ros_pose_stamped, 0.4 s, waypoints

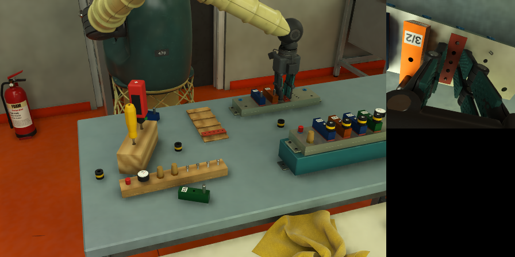R 564 367 48, -1 0 -100, 2 100 0, 21. Base. Camera 1681 -320 677, -82 25 -52, 30 95 -2
pose: {position: {x: 0.5635, y: 0.3673, z: 0.0485}, orientation: {x: -0.011, y: -1.000, z: -0.001, w: 0.003}}
gripper: {position: 0.0212}
base: {forward: 0.0000, left: 0.0000, turn_left: 0.000}

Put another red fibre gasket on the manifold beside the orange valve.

pose: {position: {x: 0.5636, y: 0.3672, z: 0.0486}, orientation: {x: -0.011, y: -1.000, z: -0.002, w: 0.002}}
gripper: {position: 0.0362}
